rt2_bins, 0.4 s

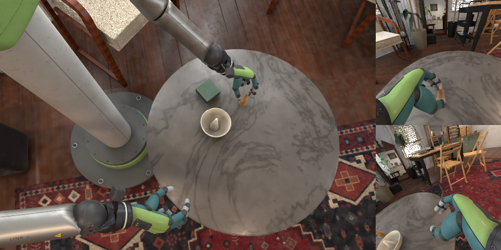R 391 -244 234, 39 65 -65, 86 -52 0, 38, tips 15 20 124, 24 73 125, 6 73 125, -10 40 66, -21 39 60. L 551 164 60, 30 -47 -83, -84 -54 0, 26, tips 15 -26 124, 24 -67 125, 6 -67 125, -10 -40 66, -21 -39 59. Camera 420 -251 930, -6 28 -96, 98 21 0

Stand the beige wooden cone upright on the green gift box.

0 128 128 128 128 128 128 154 128 128 128 128 128 128 128 128 128 128 128 128 128 128 128 128 128 128 128 128 128 219 128 126 128 128 130 128 128 130 128 128 128 129 128 129 128
